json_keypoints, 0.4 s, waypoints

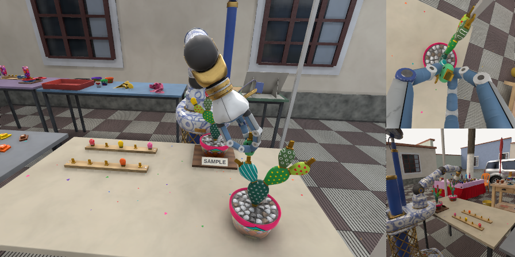R 690 206 271, 5 53 -85, 99 -10 -1, 10, tips 0 -24 146, 6 5 145, -4 6 143. Base. Camera 1125 120 506, -90 -12 -41, -14 99 2
{"arm": {"points": [684.8, 142.1, 372.6, 675.1, 207.1, 271.1, 705.4, 204.1, 270.8], "thumb": [0.0, -24.0, 146.0], "index": [6.3, 5.3, 145.2], "middle": [-4.0, 6.2, 143.0]}, "base": [0.0, 0.0, 0.000]}

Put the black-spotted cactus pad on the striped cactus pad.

{"arm": {"points": [684.4, 143.0, 363.8, 679.9, 207.4, 262.2, 699.8, 205.4, 262.0], "thumb": [0.0, -6.6, 137.9], "index": [-11.9, -6.7, 131.1], "middle": [10.2, -5.8, 131.9]}}
